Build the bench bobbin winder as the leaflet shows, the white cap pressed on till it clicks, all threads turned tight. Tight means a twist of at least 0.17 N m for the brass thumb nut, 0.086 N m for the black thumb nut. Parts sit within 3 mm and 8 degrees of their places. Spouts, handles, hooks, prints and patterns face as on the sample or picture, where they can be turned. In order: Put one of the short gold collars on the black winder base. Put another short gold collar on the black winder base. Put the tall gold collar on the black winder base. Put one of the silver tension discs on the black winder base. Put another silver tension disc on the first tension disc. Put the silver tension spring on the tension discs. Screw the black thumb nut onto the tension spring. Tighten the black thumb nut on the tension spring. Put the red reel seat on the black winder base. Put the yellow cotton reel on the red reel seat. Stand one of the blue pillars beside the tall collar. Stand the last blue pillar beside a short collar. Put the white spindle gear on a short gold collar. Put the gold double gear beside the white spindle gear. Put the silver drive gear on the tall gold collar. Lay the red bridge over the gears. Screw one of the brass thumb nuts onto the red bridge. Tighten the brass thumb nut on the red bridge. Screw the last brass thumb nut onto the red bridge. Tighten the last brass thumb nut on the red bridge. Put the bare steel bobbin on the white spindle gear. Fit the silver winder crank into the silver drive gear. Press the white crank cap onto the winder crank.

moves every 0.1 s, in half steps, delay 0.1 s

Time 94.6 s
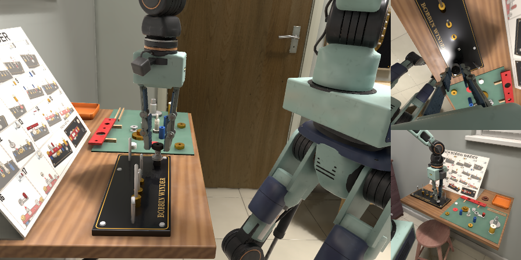C521 R485568409500600500400500497028e548443379

R500500500500396498500
R500500500500394500500
R502500500500394500500e495478536
R502498500500396500500
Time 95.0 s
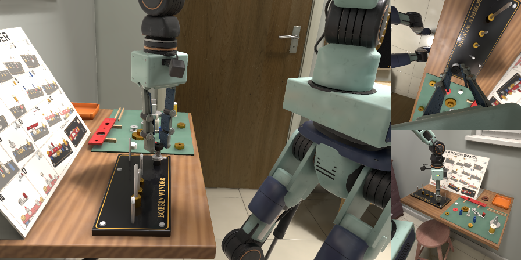C521 R485568409500600500433500426028e546438387

R500500500500396500500
R500500500498396498500
R500500500500396498500e491486535
R498500500500396500500
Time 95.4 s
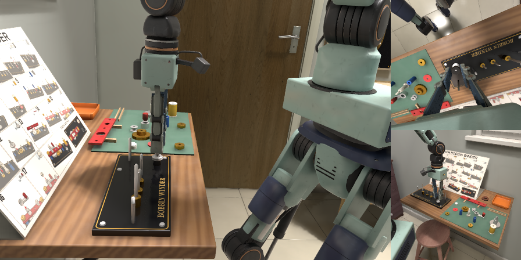C521 R486568408500600500506500400028e544433396

R500500498500396500500
R500500500500396500500
R502498500500396500500e494492532
R500500502500394500500
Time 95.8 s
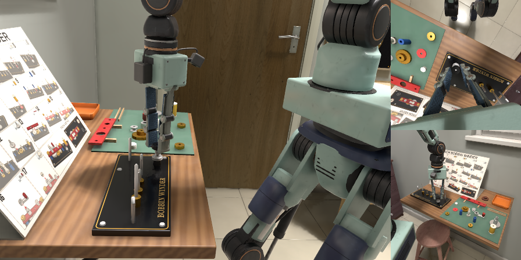C521 R485568408499600500575501434028e543431404

R500500500500396498500
R500500500500394498500
R500500500500396500500
R500500502498396500500e494496530
